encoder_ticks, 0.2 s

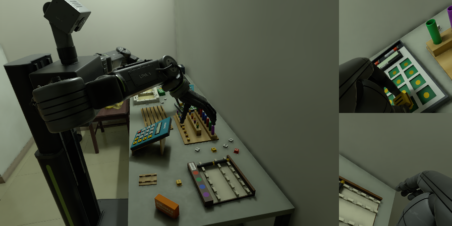R joints 121 54 -111 116 74 -68 65, 527 -200 291, 0 0 -100, 100 0 0, 81, tips 13 -10 103, 18 89 104, 3 90 105, -11 90 102, -24 88 86. L joints 87 85 -116 101 49 -32 64, 476 471 49, 4 -10 -99, -94 -35 0, 7, tips 13 -25 105, 13 -51 105, 5 -37 55, -8 -35 50, -18 -34 46. Torso joints 703. Base. Camera 478 -826 640, -6 89 -45, 100 3 -7
3420,2667,786,3363,2895,1270,2786,81,13,-10,103,18,89,104,3,90,105,-11,90,102,-24,88,86,3033,3018,727,3193,2611,1687,2780,7,13,-25,105,13,-51,105,5,-37,55,-8,-35,50,-18,-34,46,703,0,0,2048

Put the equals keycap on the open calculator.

3420,2667,786,3363,2895,1270,2786,81,13,-10,103,18,89,104,3,90,105,-11,90,102,-24,88,86,3031,3014,727,3190,2608,1687,2785,0,14,-32,102,14,-46,103,5,-37,55,-8,-35,50,-18,-34,46,703,0,0,2048
